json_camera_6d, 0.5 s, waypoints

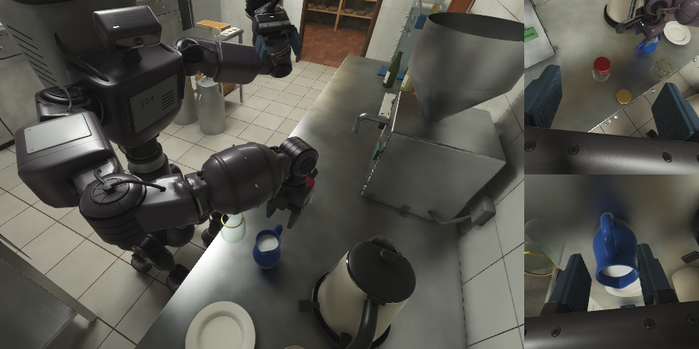R 50 104 634, -15 82 55, 85 39 -35, 49. L 52 -345 695, 34 92 -22, -92 27 -28, 94. Camera 646, 4 -72 -70
{"right": {"position": [0.050, 0.104, 0.634], "rotation": [0.503, -0.420, 0.755, 0.852, 0.388, -0.351], "gripper": 0.049}, "left": {"position": [0.052, -0.345, 0.695], "rotation": [0.202, -0.295, -0.934, -0.919, 0.272, -0.285], "gripper": 0.094}}

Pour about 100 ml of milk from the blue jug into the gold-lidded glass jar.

{"right": {"position": [0.049, 0.110, 0.639], "rotation": [0.506, -0.422, 0.752, 0.851, 0.385, -0.356], "gripper": 0.049}, "left": {"position": [0.051, -0.346, 0.695], "rotation": [0.201, -0.296, -0.934, -0.919, 0.272, -0.284], "gripper": 0.094}}
